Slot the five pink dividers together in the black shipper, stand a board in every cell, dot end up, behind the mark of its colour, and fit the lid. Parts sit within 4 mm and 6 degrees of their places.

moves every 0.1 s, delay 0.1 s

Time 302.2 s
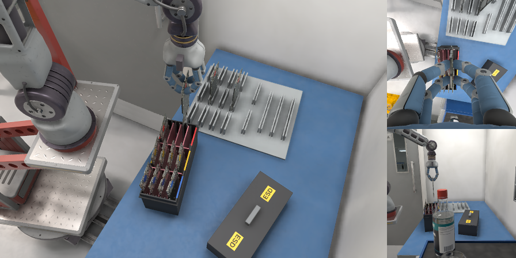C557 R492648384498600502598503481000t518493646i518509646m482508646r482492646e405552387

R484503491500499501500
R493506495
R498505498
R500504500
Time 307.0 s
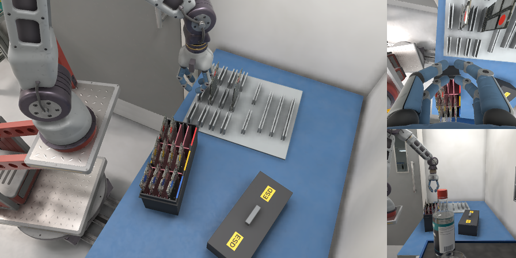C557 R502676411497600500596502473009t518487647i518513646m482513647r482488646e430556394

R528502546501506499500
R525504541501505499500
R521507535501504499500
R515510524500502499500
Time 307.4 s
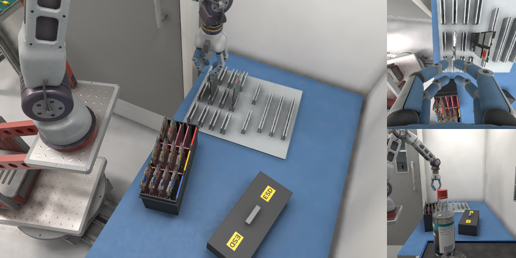C557 R513677429499600500594501465009t518487647i518513646m482513647r482488646e440561402

R509511515
R504509507
R501507502
R500504499
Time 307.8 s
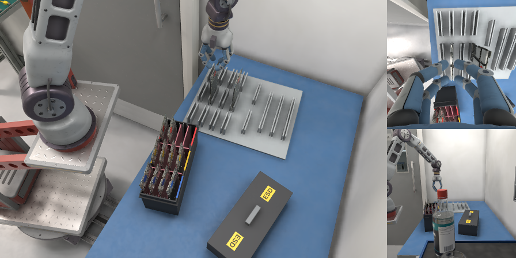C557 R518681437499600499593500463009t518487647i518513646m482513647r482488646e446564407

hold
R500501500
hold
hold
R500505499t500499500i500501500m500501500r500498500
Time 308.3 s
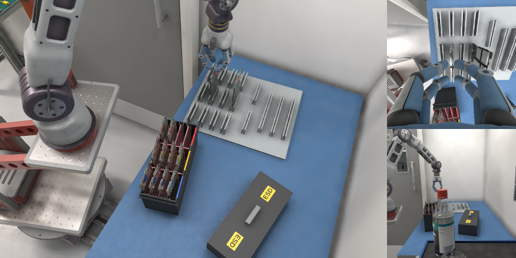C557 R518683437499600500593500463009t518487647i518513646m482513647r482488646e447564407

R500511499
R500516499500501500500
R500516500t500499500
R501515500
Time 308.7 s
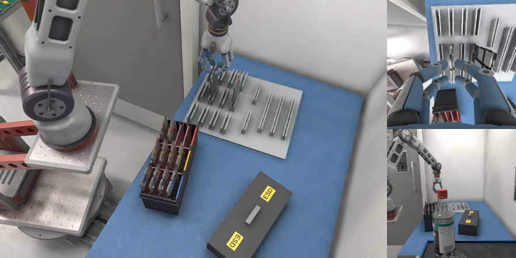C557 R517687436499600500593500463011t518487647i518513646m482514647r482486646e448565408

R500512500
R500507500
hold
hold
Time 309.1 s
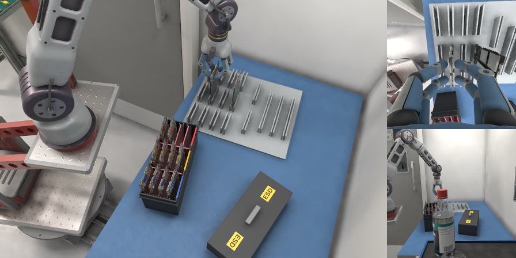C557 R518691436499600500593500462011t518486647i518513646m482514647r482486646e451567409

hold
Rt500503500i500498500m500496500r500503500
R500501500t500505500i500496500m500495500r500505500
Rm500495500
Rt500505500i500496500m500495500r500505500
Rt500501500i500496500m500499500r500505500
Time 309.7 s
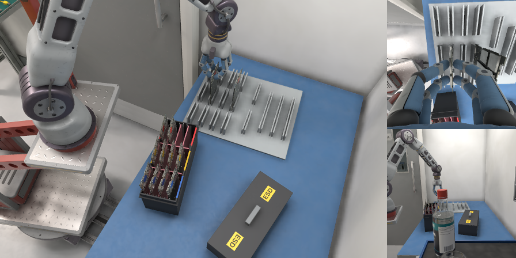C557 R518692436499600500593500462004t518490647i518510646m482510647r482490647e451567409

R500499500i500499501r500501500
R500493500t500505497i500493497m500491496r500507496
R500486500t500511495i500486493m500483492r500514493
R500476500t500515493i500481490m500478489r500520490
R499469499m500480490
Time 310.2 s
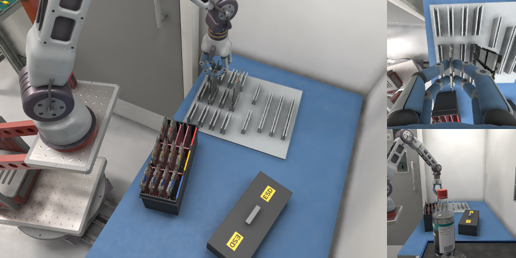C557 R518689436500600500593500462001t518491646i518509646m482509647r482491646e450566408

R497461494500499500500t500513494
R494458487
R489459476500498501500r500518491
R485463467500497501500
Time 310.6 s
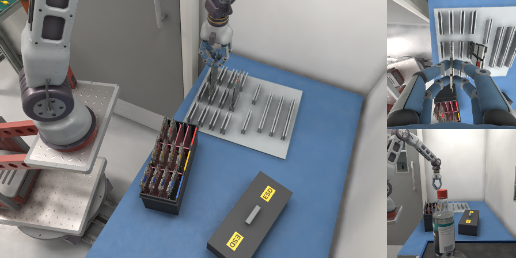C557 R517674434500600500593500463000t518492646i518508646m482508646r482492646e442561404

R481469460500496501500
R480474457500495501500
R479479454500494501500
R479480453500494501500
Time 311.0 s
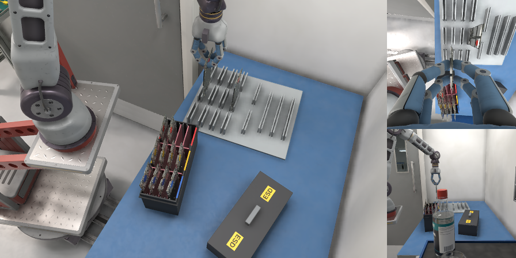C557 R510661419499600500595501468000t518492646i518508646m482508646r482492646e429556395

R478481453500494501500
R478481453500495501500
R479481453500495501500
R479481454499495501500
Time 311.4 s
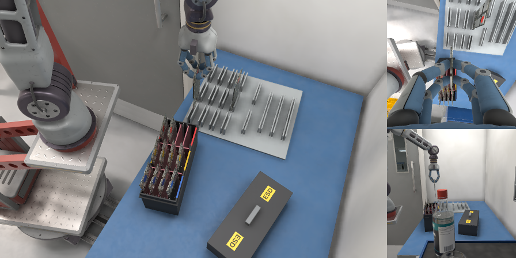C557 R501653400498600501597503476000t518492646i518508646m482508646r482492646e415553389

R481485458499496501500
R483490463499497500500
R488498473
R492503483500499500500
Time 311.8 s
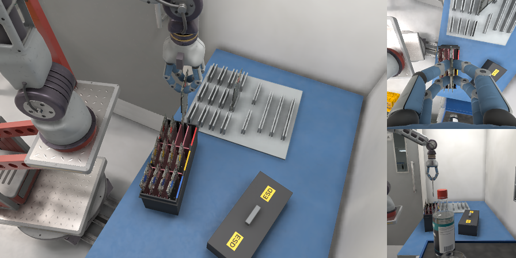C557 R493647383497600501598503482000t518492646i518508646m482508646r482492646e405552387

R497507492
R499505497
R500504500499500501500
R500502500
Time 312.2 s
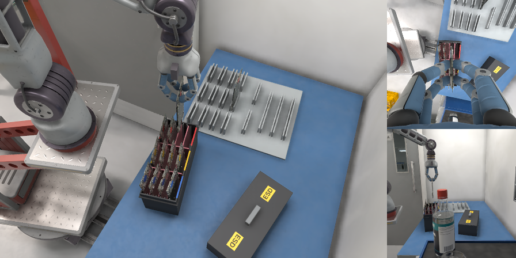C557 R491649378497600502598503482000t518492646i518508646m482508646r482492646e404552387

hold
hold
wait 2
R501508500t500512494i500481490
R501517500500499500500
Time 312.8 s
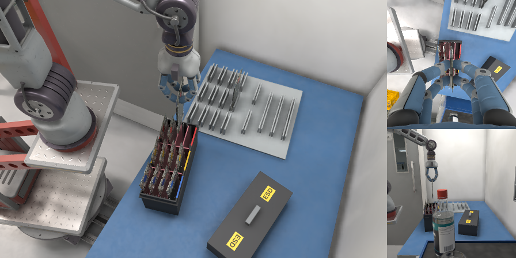C557 R491649378496600501598504482000t518492646i518508646m482508646r482492646e405552387

R501528500
R500534500
R501535500
R500532500
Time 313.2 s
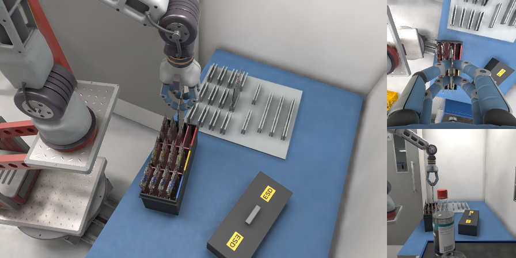C557 R491659378496600501599504483000t518492646i518508646m482508646r482492646e410552386

R500534500
R500540500
R500545500
R500545501
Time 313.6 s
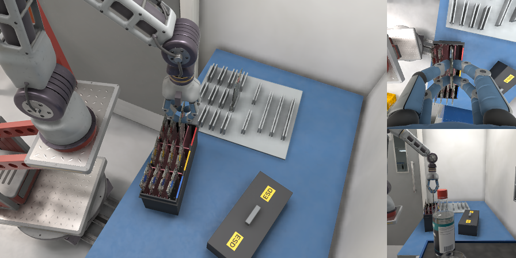C557 R491674378496600501599504483000t518492646i518508646m482508646r482492646e419553385

R500538500
R501529500
R500518500
R501511500
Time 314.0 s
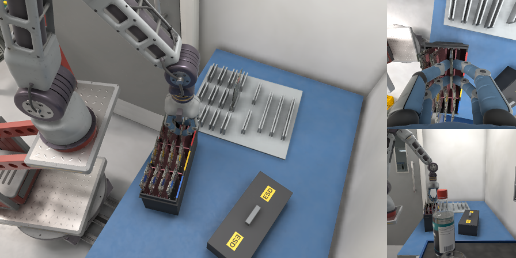C557 R491690378496600501599504483000t518492646i518508646m482508646r482492646e430556384

hold
hold
hold
hold
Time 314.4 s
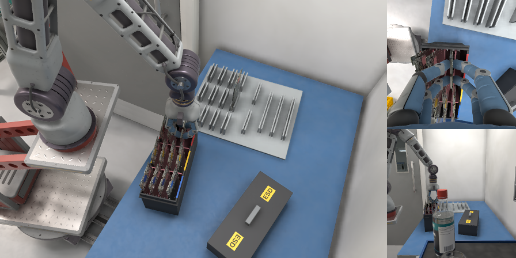C557 R491692378496600501599504483002t518491647i518509646m482509647r482491647e433557384

R500501500t500506498i500490496m500490496r500510496
Rt500501500i500499500m500499500r500501500
Rt500499500i500501500m500501500r500499500
R500501500500500501500
Rt500499499i500500499m500501499r500499499
R500500500t500499500i500501500
R500496500t500498500i500502500m500502500r500498500
R500492500t500498500
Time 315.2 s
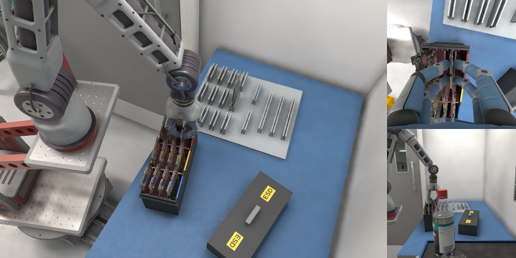C557 R491692378495600501599505483005t518490646i518511646m482511646r482489646e433557384

R496488501t500499500i500501500m500501500r500499500
R493487502m500501500r500499500
R493485501t500499500m500501500
R498482501i500501500
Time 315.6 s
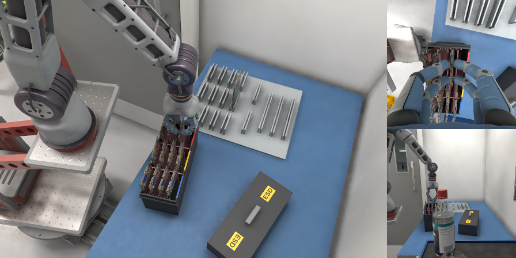C557 R489688379496600501599504483007t518488646i518512646m482512646r482488646e429556384

R503477504
R509474509
R518477519500501500500
R527484529500503500500
